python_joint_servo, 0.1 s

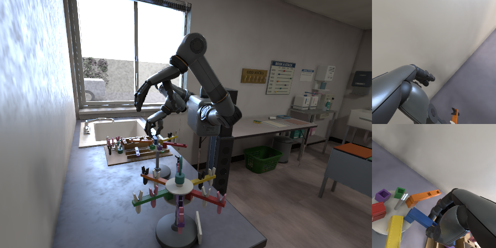R joints 120 12 -84 98 75 -81 108, 421 266 188, 5 1 -100, 99 15 5, 12, tips 16 33 123, 25 61 125, 6 62 124, -14 43 56. L joints 29 100 19 74 94 -101 -5, 440 606 415, 0 0 -100, -100 0 0, 96, tips 17 13 122, 29 -106 123, 6 -107 125, -18 -107 121. Torso joints 606. Base. Camera 503 1210 535, -25 -93 -28, -97 25 6
right.servo_j([2.089, 0.202, -1.458, 1.718, 1.303, -1.416, 1.877])
right.gripper.move(0.012)
right.move_thumb(0.016, 0.033, 0.123)
right.move_index(0.025, 0.061, 0.125)
right.move_middle(0.006, 0.062, 0.124)
right.move_ring(-0.014, 0.043, 0.056)
left.servo_j([0.511, 1.743, 0.326, 1.297, 1.634, -1.766, -0.093])
left.gripper.move(0.096)
left.move_thumb(0.017, 0.013, 0.122)
left.move_index(0.029, -0.106, 0.123)
left.move_middle(0.006, -0.107, 0.125)
left.move_ring(-0.018, -0.107, 0.121)
torso.move(0.606)
base.move(0.000, 0.000, 0.000)

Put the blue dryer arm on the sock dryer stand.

right.servo_j([2.089, 0.200, -1.458, 1.716, 1.303, -1.415, 1.877])
right.gripper.move(0.000)
right.move_thumb(0.017, 0.040, 0.121)
right.move_index(0.024, 0.057, 0.124)
right.move_middle(0.006, 0.058, 0.123)
right.move_ring(-0.013, 0.043, 0.056)
